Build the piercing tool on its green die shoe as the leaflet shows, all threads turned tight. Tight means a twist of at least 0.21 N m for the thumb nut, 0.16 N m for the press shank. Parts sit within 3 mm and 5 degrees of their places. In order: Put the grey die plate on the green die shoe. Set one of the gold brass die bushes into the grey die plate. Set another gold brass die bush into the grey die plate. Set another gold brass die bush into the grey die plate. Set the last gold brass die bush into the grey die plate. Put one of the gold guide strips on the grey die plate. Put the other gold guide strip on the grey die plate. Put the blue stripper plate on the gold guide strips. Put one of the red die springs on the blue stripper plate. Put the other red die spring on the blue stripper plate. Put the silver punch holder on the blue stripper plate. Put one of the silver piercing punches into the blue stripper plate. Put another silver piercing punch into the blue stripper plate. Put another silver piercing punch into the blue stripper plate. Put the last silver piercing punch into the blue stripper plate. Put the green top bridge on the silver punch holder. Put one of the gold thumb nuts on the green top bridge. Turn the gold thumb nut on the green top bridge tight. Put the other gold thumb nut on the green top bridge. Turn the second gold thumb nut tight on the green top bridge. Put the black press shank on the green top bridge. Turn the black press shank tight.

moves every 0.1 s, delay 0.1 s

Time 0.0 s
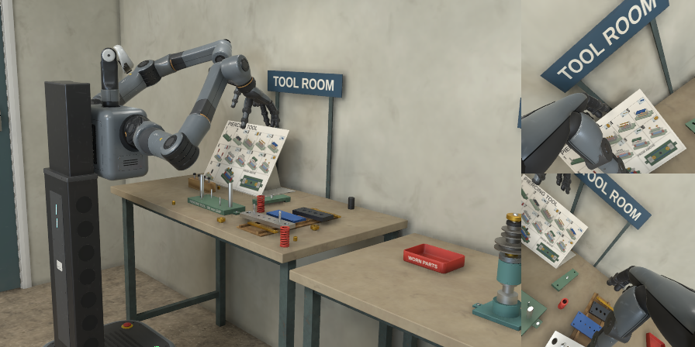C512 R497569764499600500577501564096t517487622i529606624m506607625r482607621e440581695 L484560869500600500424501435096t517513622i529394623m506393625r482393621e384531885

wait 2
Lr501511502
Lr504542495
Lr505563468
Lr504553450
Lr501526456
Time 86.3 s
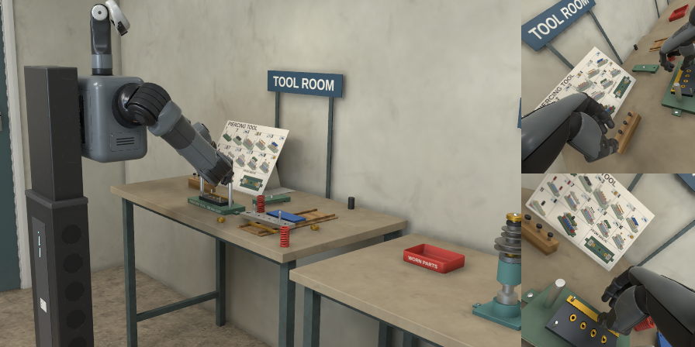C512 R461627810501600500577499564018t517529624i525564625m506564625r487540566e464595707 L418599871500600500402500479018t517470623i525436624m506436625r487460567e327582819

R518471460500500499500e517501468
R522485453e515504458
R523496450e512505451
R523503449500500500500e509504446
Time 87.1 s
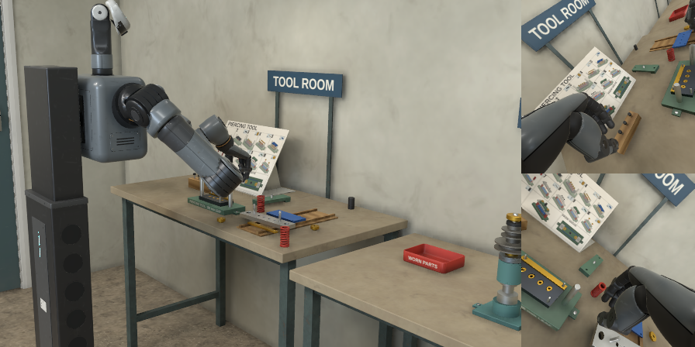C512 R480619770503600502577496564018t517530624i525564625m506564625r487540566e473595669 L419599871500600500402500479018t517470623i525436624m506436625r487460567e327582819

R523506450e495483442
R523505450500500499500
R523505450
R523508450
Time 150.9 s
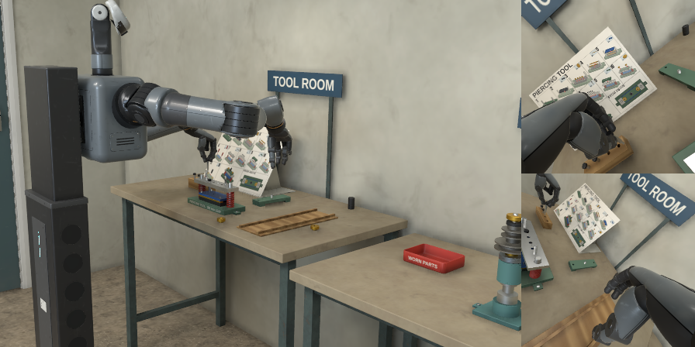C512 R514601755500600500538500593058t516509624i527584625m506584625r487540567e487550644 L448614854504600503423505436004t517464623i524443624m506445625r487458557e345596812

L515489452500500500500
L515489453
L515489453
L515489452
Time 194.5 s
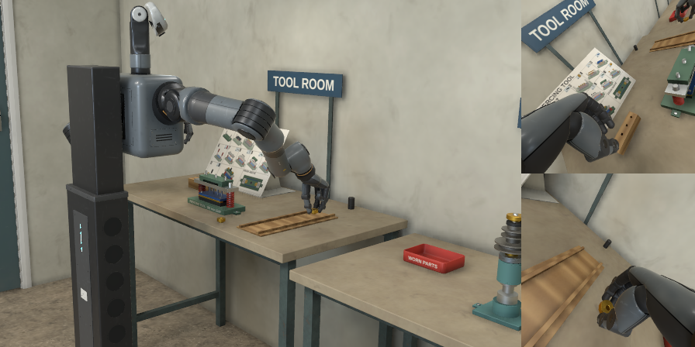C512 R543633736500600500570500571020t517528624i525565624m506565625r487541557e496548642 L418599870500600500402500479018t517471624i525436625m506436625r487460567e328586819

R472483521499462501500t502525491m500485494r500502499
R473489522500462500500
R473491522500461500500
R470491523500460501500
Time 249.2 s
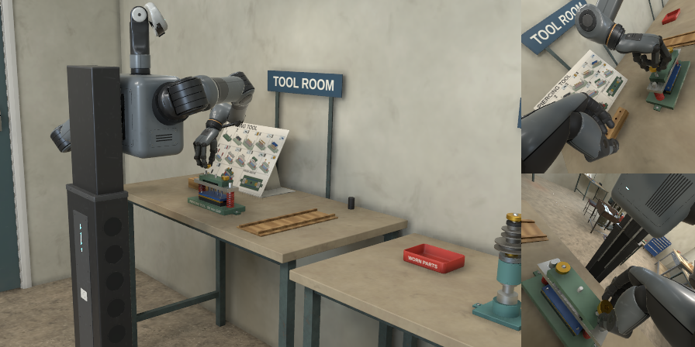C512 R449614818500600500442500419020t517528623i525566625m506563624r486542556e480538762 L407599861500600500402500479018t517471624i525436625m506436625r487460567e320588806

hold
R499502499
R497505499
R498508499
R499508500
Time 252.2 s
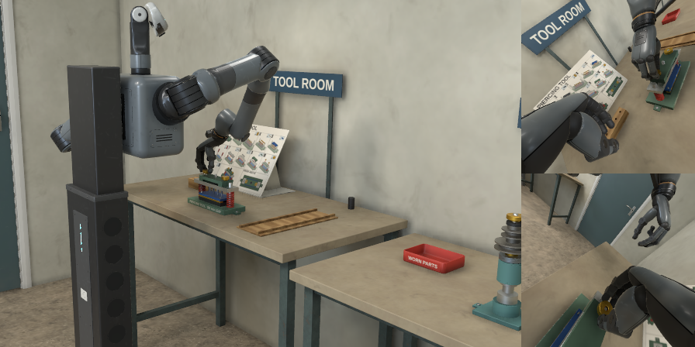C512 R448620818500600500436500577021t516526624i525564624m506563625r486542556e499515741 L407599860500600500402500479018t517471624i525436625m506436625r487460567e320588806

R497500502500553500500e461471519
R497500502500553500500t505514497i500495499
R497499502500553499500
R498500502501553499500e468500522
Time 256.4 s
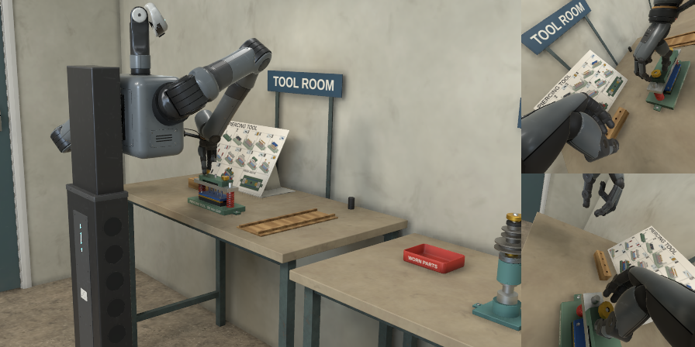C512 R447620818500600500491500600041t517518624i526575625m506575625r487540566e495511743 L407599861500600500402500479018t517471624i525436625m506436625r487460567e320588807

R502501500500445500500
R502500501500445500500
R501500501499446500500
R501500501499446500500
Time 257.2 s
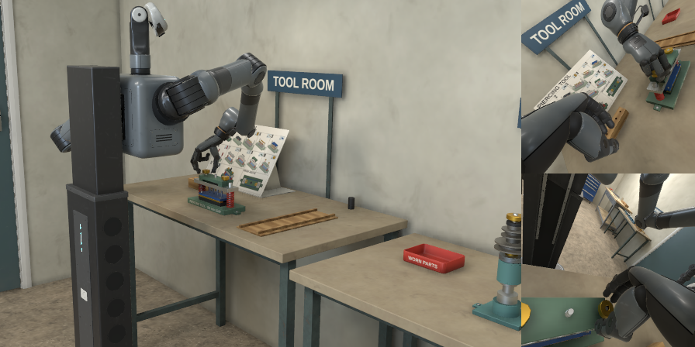C512 R448620818500600501402500482040t517519624i526575625m506575625r487540566e489524754 L407599861500600500402500479018t517471624i525436625m506436625r487460567e320588806

R500500501499461500500t500505500i499494500m500494500
R499499501500477499500t500504500i499494500m500494500
R499499501500490499500t500504500i499494500m500494500
Rt500504500i499493500m500494500
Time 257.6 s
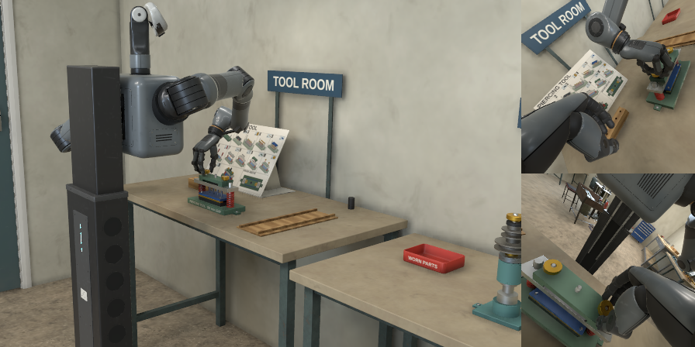C512 R448620818500600500429500430026t517525624i525567625m506567625r487540566e480534762 L407599861500600500402500479018t517471624i525436625m506436625r487460567e320588806

Rt500499500i500499500m500494500
Rt500504499i500496499m500498499
R500500500500501500500t501510498i500494498m500496498r500501498
R501500500500510500500t501515496i499491497m500495497r500500497
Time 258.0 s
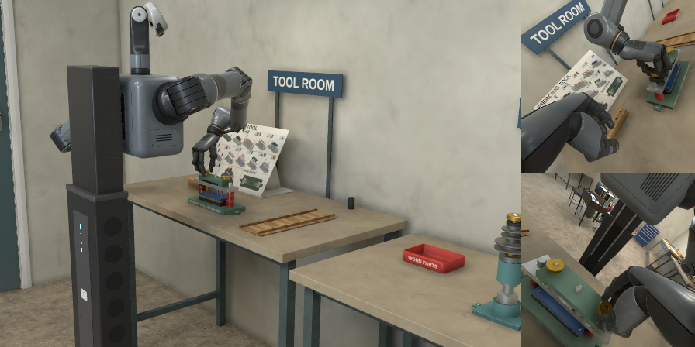C512 R448620818500600500430500428024t517525624i525566626m506564626r487540566e479534763 L407599861500600500402500479018t517471624i525436625m506436625r487460567e320588806

R501500500500523500500t501510498i500494498m500496498
R500500499501537500500r500500497
R500500499501549501500t502510498i499493498r500500497
R500500499500555501500t502512497i499492498m500495498e534479469
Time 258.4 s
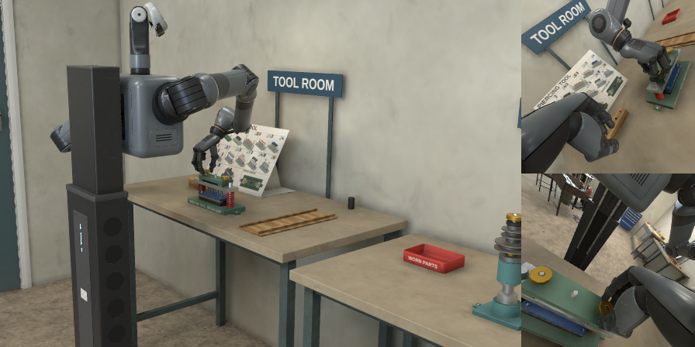C512 R448620818501600500411501454022t516526624i525565625m506564625r487540563e486531758 L407599861500600500402500479018t517471624i525436625m506436625r487460567e320588806

R500500499500556501500t503513497r500500497
R499500500501556501500m500494498
R499500500501556501500r500501497
R499500499500556501500m500495498
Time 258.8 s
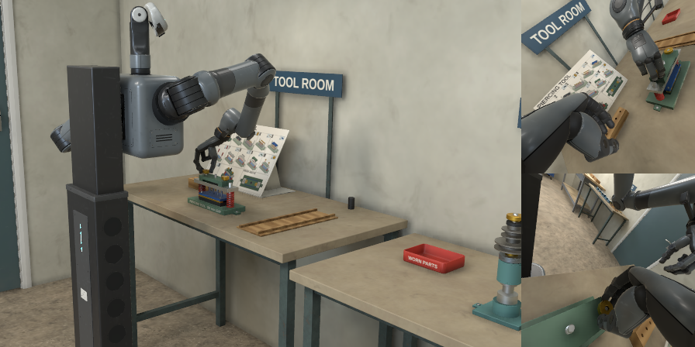C512 R448620818500600500406500535021t516526624i525565625m506563624r487540560e498522745 L407599861500600500402500479018t517471624i525436625m506436625r487460567e320588806

R498500500500556501500
R498499500500556500500r500501499
R498499500500556500500
R498499500501555500500
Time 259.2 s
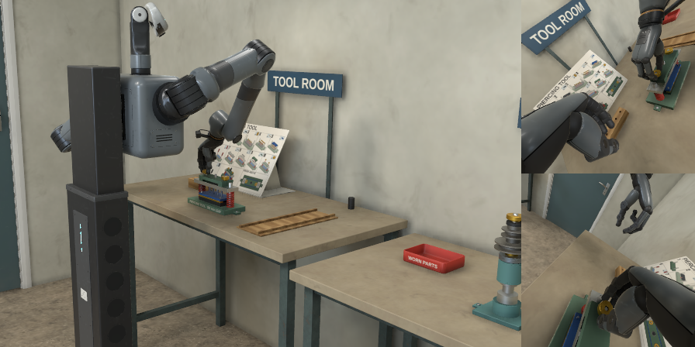C512 R448620818500600499464501593021t516526624i525565625m506563624r487541558e495510743 L407599861500600500402500479018t517471624i525436625m506436625r487460567e320588807

R498499500501555500500
R499499501500556500500e457491524
R499499501500556499500e475510522
R499499500500556499500e490527521
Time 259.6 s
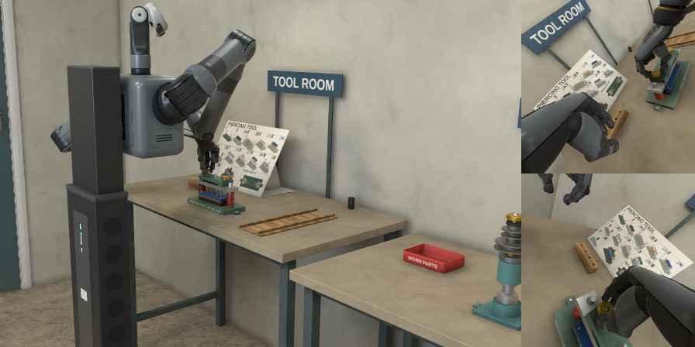C512 R448620818499600500545501589021t516526624i525564625m506563624r487542557e479504752 L407599861500600500402500479018t517471624i525436625m506436625r487460567e320588807

R500499500500556500500
R500500499500556500500
R499500499499554500500t503511497i499494498m500496498r500501499
R498499499499540500500t501504499i500498499m500499499
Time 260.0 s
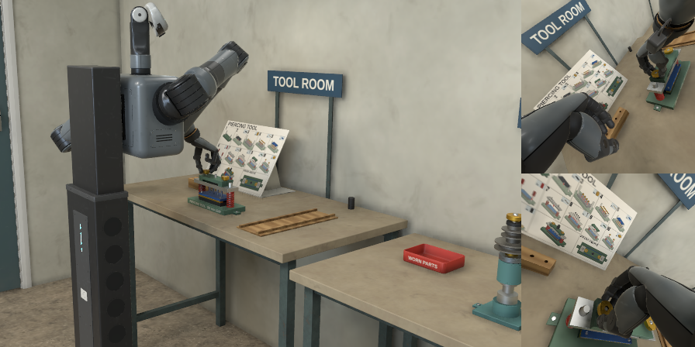C512 R448620818499600501597500526021t516526624i525564625m506563624r487542557e474515760 L407599861500600500402500479018t517471624i525436625m506436625r487460567e320588807

R499500499499523500500t499499500i500501500m500501500r500499500
R499500500500510500500t499498500m500501500r500499501
R499499499t500498500i500501500m500502500
Rt500497500i500502500m500502500
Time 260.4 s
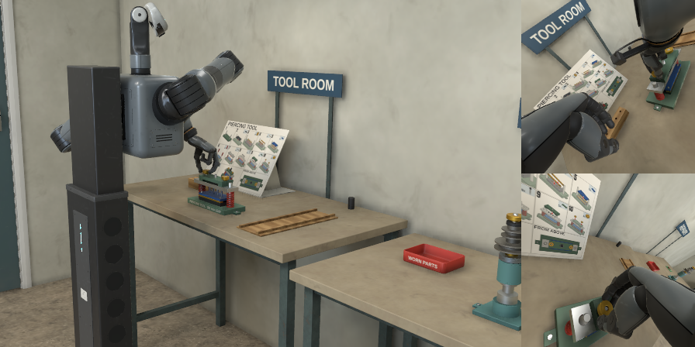C512 R448620818500600500599500486025t515525624i525566625m506565625r487542557e471521764 L407599861500600500402500479018t517471624i525436625m506436625r487460567e320588806

Rt500495500i501506500m500506500r500500501
Rt501493500i501510499m500509500r500499505
Rt501496500i501507499r500498506
R500500500i500503500r500499506
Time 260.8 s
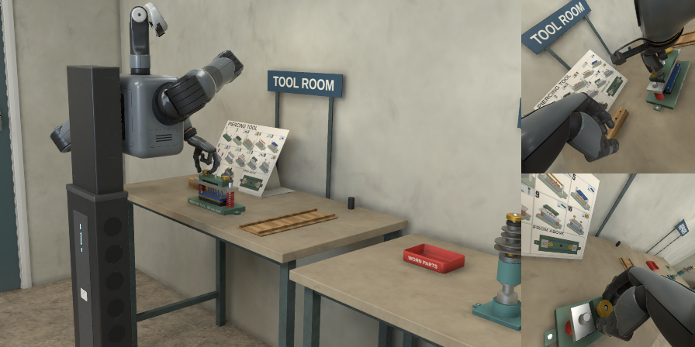C512 R448620818500600500599500485035t516520624i526572625m506570625r487541559e471521763 L407599861500600500402500479018t517471624i525436625m506436625r487460567e320588806

Rr500500505
R500500500500491500500r500500503
R500500500500477499500r500500502
R500499500500463499500
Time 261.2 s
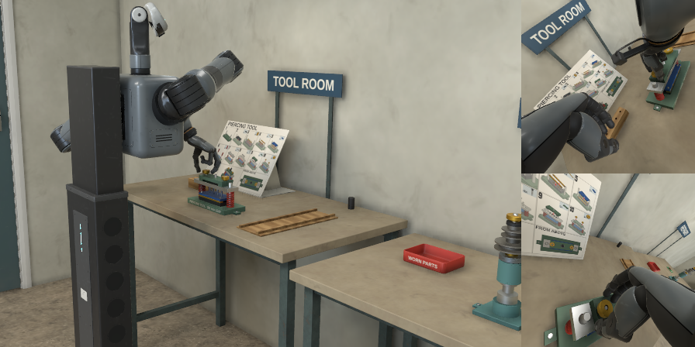C512 R448620818500600500600500491041t516518624i526575625m506575625r487540566e471520763 L407599861500600500402500479018t517471624i525436625m506436625r487460567e320588806

R500499499500452500500
R500500499500447500500e523479480
R500500500500446500500
R499500500500445500500e527487476
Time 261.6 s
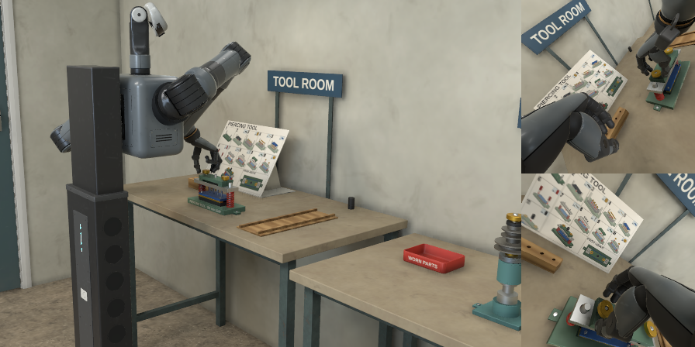C512 R448620818500600500584500554041t516518624i526575625m506575625r487540566e479513757 L407599861500600500402500479018t517471624i525436625m506436625r487460567e320588806

R499500500500445500500
R500500499500445500500e531499474
R501501499500445501500
R501501499500446501500
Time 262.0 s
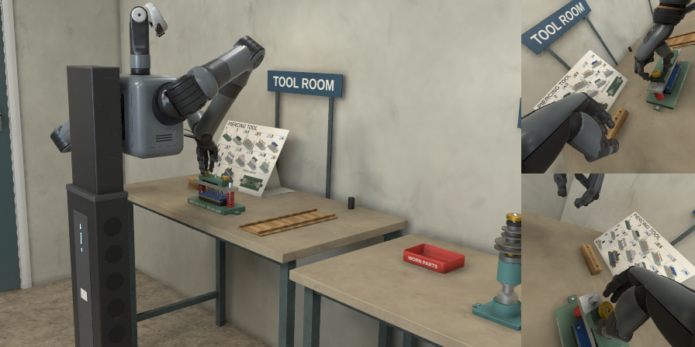C512 R447620818501600500516500599040t516518624i526575625m506575625r487540566e490509747 L407599861500600500402500479018t517471624i525436625m506436625r487460567e320588806

R502500499500446500500
R502500500500445500500
R501500501499445500500
R501501501499446500500e495518515
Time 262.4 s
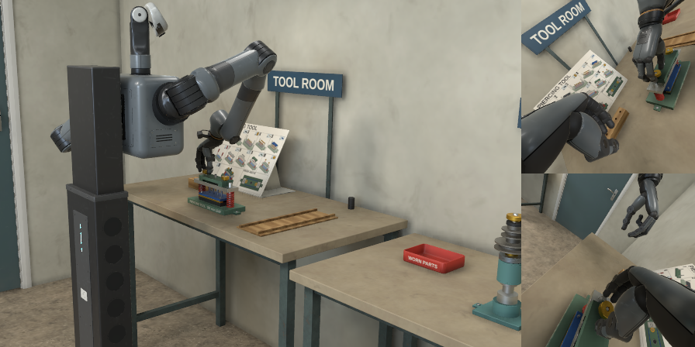C512 R447620817501600500438500579040t516518624i526575625m506575625r487540566e498514742 L407599861500600500402500479018t517471624i525436625m506436625r487460567e320588806

R501500501499446501500
R502500500499445501500
R501499501499445500500t500501500i500498500m500499500
R500500501499446500500t500505500i499494500m500495500e474531528
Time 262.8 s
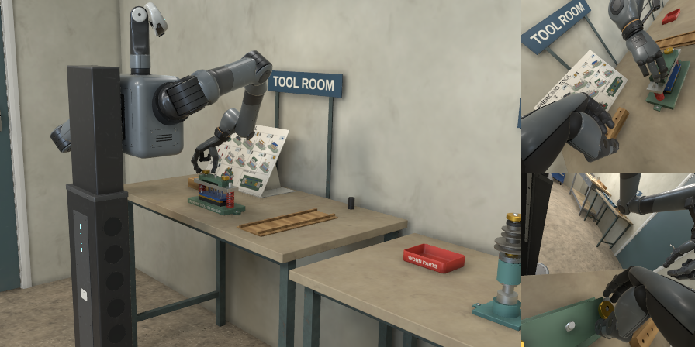C512 R448620817500600500400500508040t516518624i526575625m506575625r487540566e494522750 L407599861500600500402500479018t517471624i525436625m506436625r487460567e320588806

R499500501500446500500
R500500501500458499500t500505500i499494500m500495500
R499499501499475499500t500504500i499493500m500495500
R499499501499488500500t500504500i499494500m500495500
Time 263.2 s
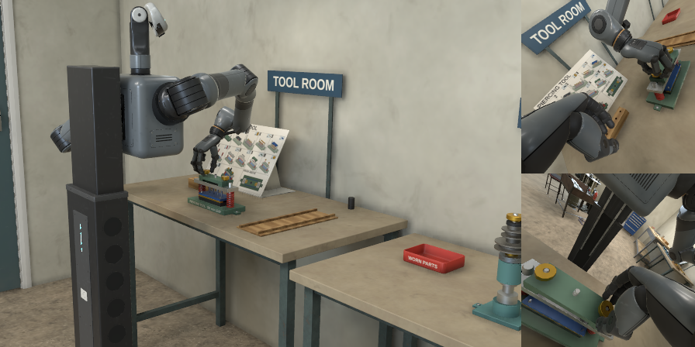C512 R448620818500600500422500437031t516523624i526569625m506570625r487540566e482532761 L407599861500600500402500479018t517471624i525436625m506436625r487460567e320588807

Rt500504500i499493500m500495500
Rt500499500i500498499m500495500
R500500500t500499500m500498500
Rt501506499i500495498
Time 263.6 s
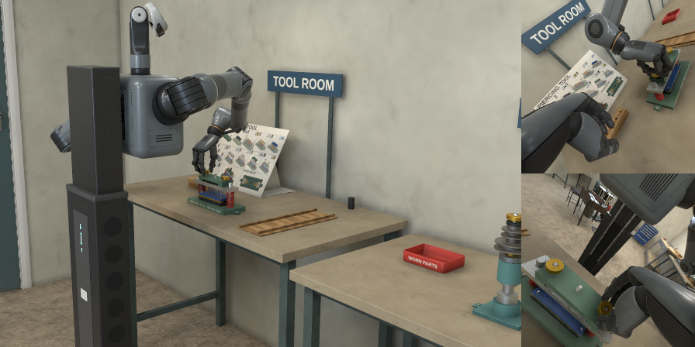C512 R448620818500600500429499429024t517525624i525565626m506565625r487540566e479534762 L407599861500600500402500479018t517471624i525436625m506436625r487460567e320588807

R501500501500508500500t501511498i499493499m500497499r500500497
R501500501500520500500t501512497m500497498
R500500500501534500500t501510498i499492498m500496498r500500497
R500500500501547500500t501510498r500500497
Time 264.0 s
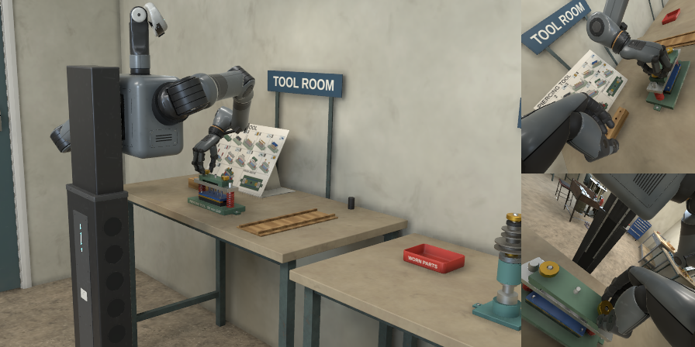C512 R448620818500600499420500440022t517526624i525565625m506565625r487540564e482533761 L407599861500600500402500479018t517471624i525436625m506436625r487460567e320588807

R500500500500554500500t501511497i499491497m500495498r500500497
R500500500500555501500t502513497r500500497
R500500501501555501500m500494498r500500497
R500499500501556500500
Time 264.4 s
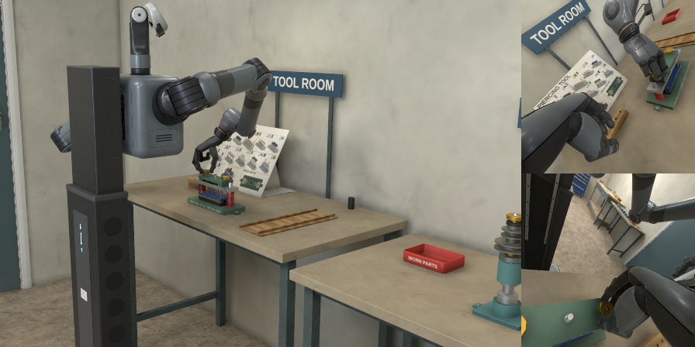C512 R447620818500600499401500512022t516526623i525564625m506564624r487540561e496525749 L407599861500600500402500479018t517471624i525436625m506436625r487460567e320588806

R500499500501556500500m500495498r500501497
R499499500501555501500i499491498
R498499500501555501500
R498499501500555500500r500501499
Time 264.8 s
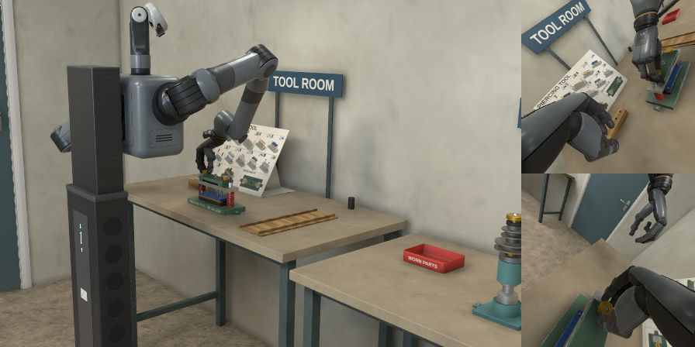C512 R448620818500600500443500582021t516526623i525564625m506564624r487541557e498514742 L407599861500600500402500479018t517471624i525436625m506436625r487460567e320588807

R498499501500555500500
R499499500500555500500
R499499500500555499500e461492523
R499499500500555499500e481513521
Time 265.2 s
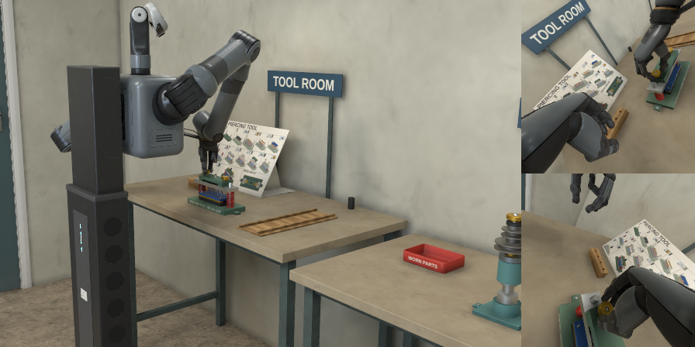C512 R448620818499600500522501597021t515526624i525563625m506564624r487542557e483504749 L407599861500600500402500479018t517471624i525436625m506436625r487460567e320588807

R500499499500555499500e502535518
R500499498500555500500
R500499498499555500500
R499500499499554500500t502512497i499492497m500496498r500501500
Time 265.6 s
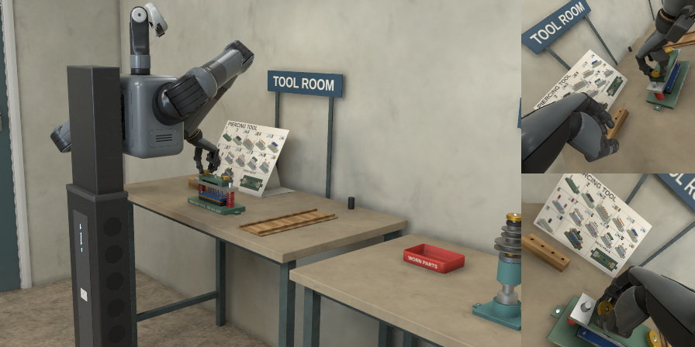C512 R448620818499600501587500549022t516526624i525564625m506564624r487542557e479514757 L407599861500600500402500479018t517471624i525436625m506436625r487460567e320589806

R498500498499542500500t501506499i500496499m500498499
R498499498500525500500t500499500i500501500m500501500r500499500
R499499499500512500500m500501500r500499500
Rt500498500i500501500m500502500
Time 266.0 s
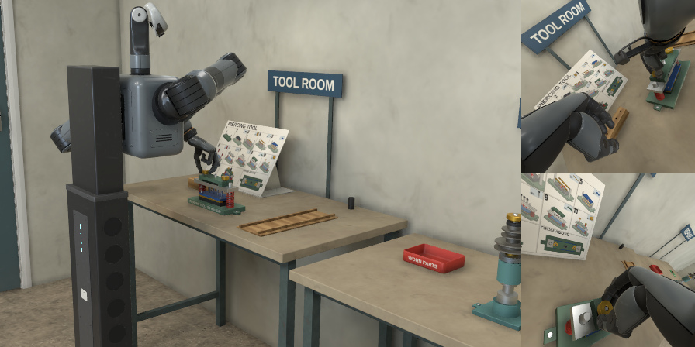C512 R448620818500600500599500488023t517526624i525565626m506565624r486543557e473523763 L407599861500600500402500479018t517471624i525436625m506436625r487460567e320588807

R499500499t500498500i500501500m500502500
Rt500496500i500503500m500504500
Rt500492500i501511499m500508500r500499504
Rt500495500i501511498r500499505
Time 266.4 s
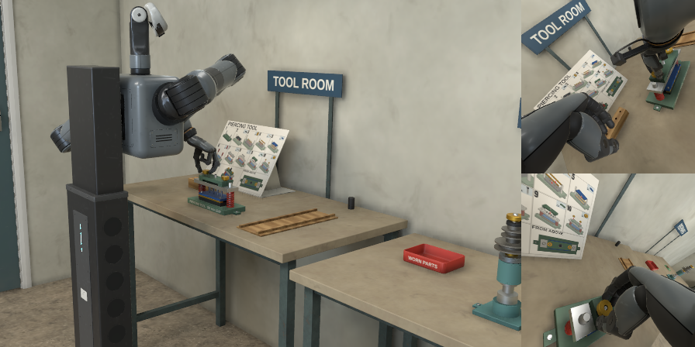C512 R448620817500600500599500485028t517523624i525568626m506567624r487542557e473523763 L407599861500600500402500479018t517471624i525436625m506436625r487460567e320588807

Ri501507499m500505500r500500507
Ri500501500r500499506
R500500500500494500500i500498500m500501500r500499505
R500500500500481500500e503489496
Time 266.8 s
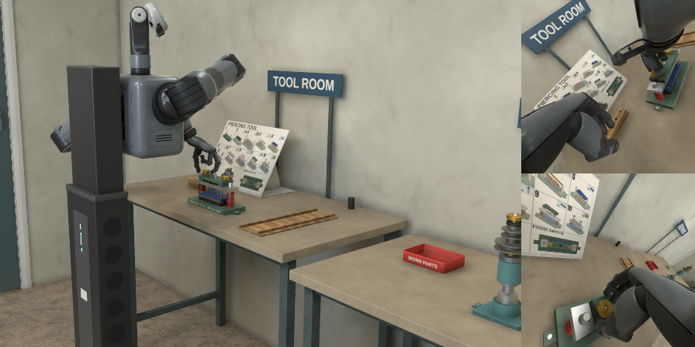C512 R448620817500600500599500485042t517518624i526577625m506574624r487541564e473523763 L407599861500600500402500479018t517471624i525436625m506436625r487460567e320588807

R500499500500467500500
R500499500500456500500i500499500
R500500500500449500500e520479482
R500500500501446500500
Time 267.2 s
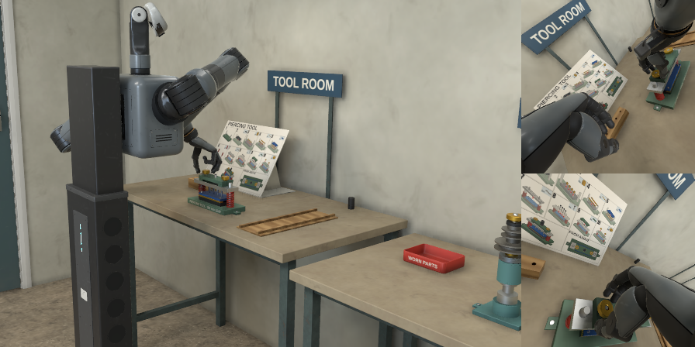C512 R448620818500600499595500530041t517518624i526575624m506575624r487540566e477517760 L407599861500600500402500479018t517471624i525436625m506436625r487460567e320588806

R499500500501446500500e525484477
R499500500500446500500
R500500500500446500500e529496474
R500500499500446500500
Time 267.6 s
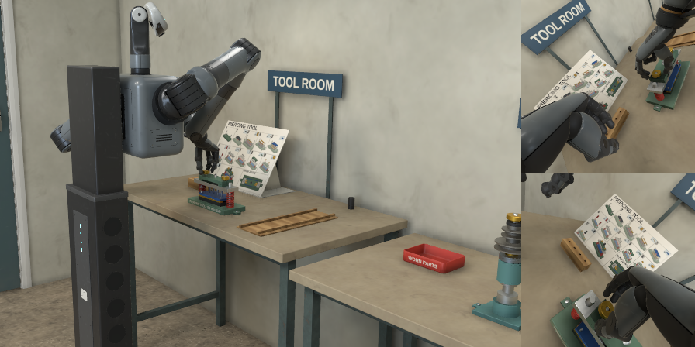C512 R447620818501600500543500590041t517518624i526575624m506575624r487540566e487511750 L407599861500600500402500479018t517471624i525436625m506436625r487460567e320588806

R501500499500446500500
R502500500500446501500
R501500500500446501500
R501500501500446500500
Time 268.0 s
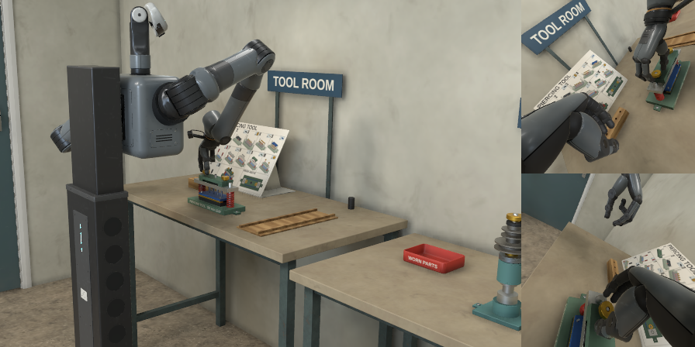C512 R447620818501600500464500593041t517518624i526575624m506575624r487540566e498512742 L407599861500600500402500479018t517471624i525436625m506436625r487460567e320588806

R501500501499446500500e496515513
R501500501499446500500
R502501501499446500500
R501500501499446500500
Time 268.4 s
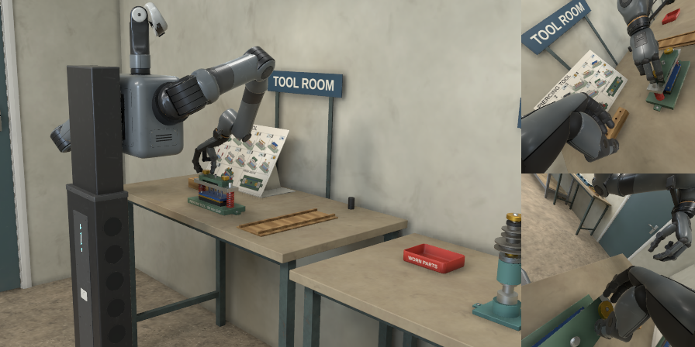C512 R447620817501600500407501537041t517518624i526575624m506575624r487540566e496518746 L407599861500600500402500479018t517471624i525436625m506436625r487460567e320588806

R500499501500446500500t500505500i500496500m500495500e476529529
R499499502500446500500
R500500501499454500500t500505500i500496500
R499499501499470500500t500505500i500496500m500495500
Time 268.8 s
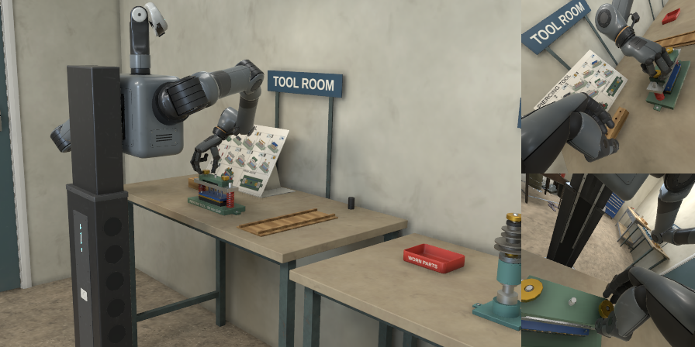C512 R448621818500600501410500457034t517521624i526572624m506571624r487540566e486529758 L407599861500600500402500479018t517471624i525436625m506436625r487460567e320588806

R499499501499485499500t500504500i500496500
R499500500500494499500t500505500i500496500m500495500
Rt500505500i500496500m500495500
Rt500500499i500496500m500495500
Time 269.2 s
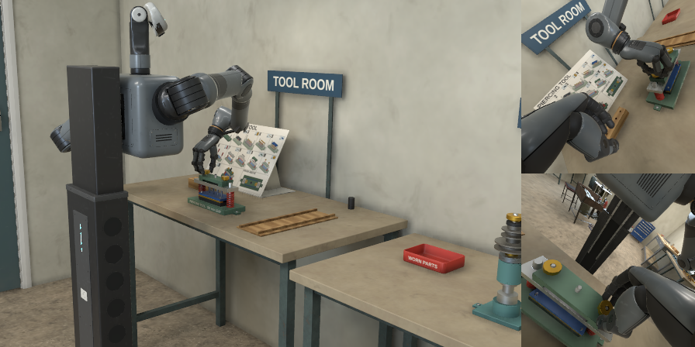C512 R448620818500600500426500432025t517525624i525568624m506567624r487540566e480533762 L407599861500600500402500479018t517471624i525436625m506436625r487460567e320588806

R500500500i500496500m500501500
R500500500500505500500t500505499i500499500m500498499
R500500501500516500500t501511498i500498499m500496498r500500499
R500500501500530501500t501513498m500495498r500500497
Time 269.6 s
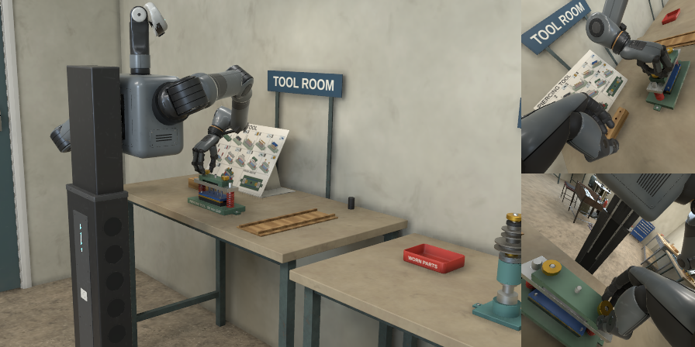C512 R448620818500600500424500435024t516525623i525565625m506566625r487540566e480533762 L407599861500600500402500479018t517471624i525436625m506436625r487460567e320588806

R500501500501543501500i500496499
R500500500501551500500t501510498r500500497
R499500500500554500500t501510498m500495499r500500497
R499500500500555501500t502511497i500494498m500494498r500500497
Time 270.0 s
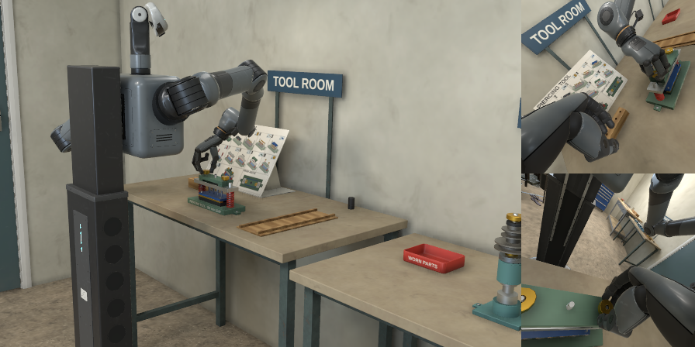C512 R448621818501600500401501488022t516528623i525566625m506565624r487540563e492527753 L407599861500600500402500479018t517471624i525436625m506436625r487460567e320588806

R499500500501555501500t502513497r500500497
R499500500501554501500t502514497m500494498r500500497
R499500501501554500500
R498499501500554500500r500501498
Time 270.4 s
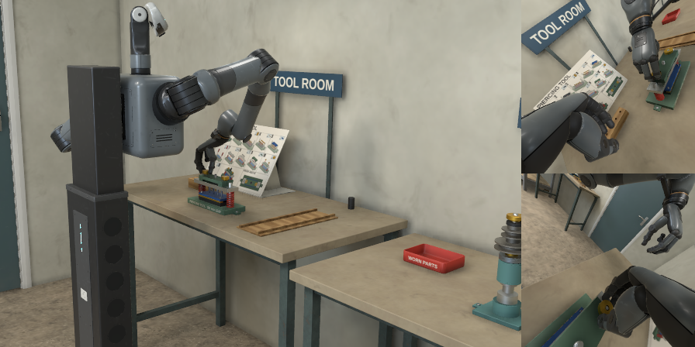C512 R448621818500600499425500566021t516527624i525565624m506565624r487540560e500518742 L407599861500600500402500479018t517471624i525436625m506436625r487460567e320588806

R497499501500554500500
R498499502501554500500
R498499501501554500500r500501499
R499499501500554499500
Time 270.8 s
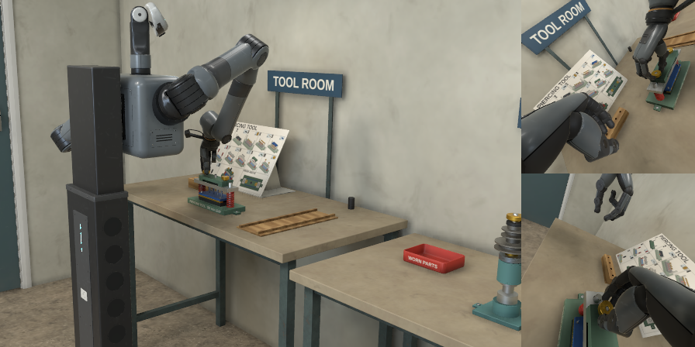C512 R448621818499600499497500600022t515527624i525565624m506565625r487541558e490507746 L407599861500600500402500479018t517471624i525436625m506436625r487460567e320588806

R499499502500555499500e468503524
R499500501500555499500e488524521
R500500500500554499500
R500500500500554500500
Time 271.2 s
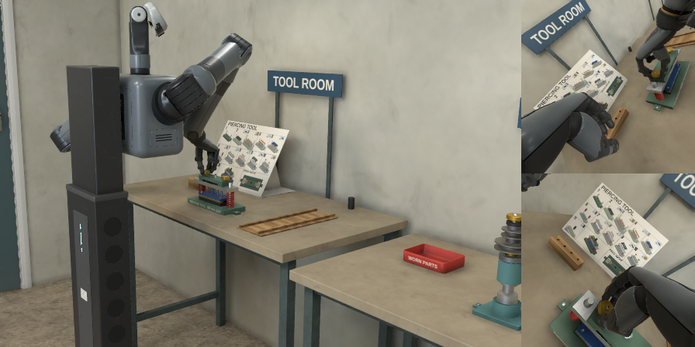C512 R448620818499600500572500569021t515528624i525566624m506565625r487542557e479509755 L406599861500600500402500479018t517471624i525436625m506436625r487460567e320588806

R500500500500555500500
R499500499499547500500t501507498i500496499m500496498r500501500
R500500499499530500500t500501500i500499500m500499500r500501500
R500500499500515500500t500499500i500501500m500501500r500499500
